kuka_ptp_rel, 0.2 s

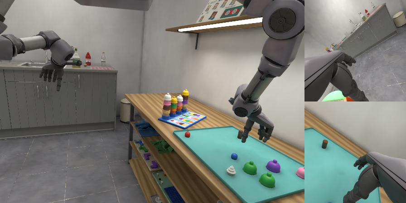R joints -56 41 90 -20 -41 127, 81 -599 880, 1 0 -100, 23 -97 0, 84, tips 15 -3 125, 25 96 126, 5 96 125, -11 40 66, -27 38 60. L joints -30 23 132 157 76 -125, 312 333 1008, 9 21 -97, -76 -61 -21, 96, tips 15 12 123, 26 -105 124, 5 -106 125, -16 -106 122, -40 -102 103. Torso joints 662. Base. Camera -623 -117 1211, 96 -5 -27, -3 -100 8

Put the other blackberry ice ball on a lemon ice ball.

R: PTP_REL {A1 0.31, A2 0.10, A3 -6.86, A4 2.45, A5 3.30, A6 4.60}
R: GRIP(84.3)
L: PTP_REL {A1 0.00, A2 -0.05, A3 0.00, A4 -0.02, A5 -0.02, A6 -0.03}
